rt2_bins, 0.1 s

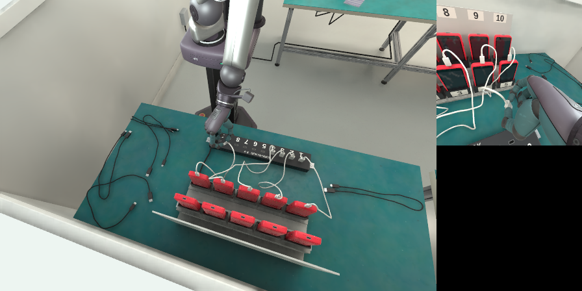R 447 169 122, 29 34 -89, 80 -60 2, 4, tips 17 33 106, 20 59 109, 7 45 62, -10 43 55, -22 42 50. Base. Camera 755 275 754, -42 -18 -89, -29 96 -6

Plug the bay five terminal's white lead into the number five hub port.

0 125 134 128 135 124 116 255 128 128 128 128 128 128 128 128 128 128 128 128 128 128 128 128 128 128
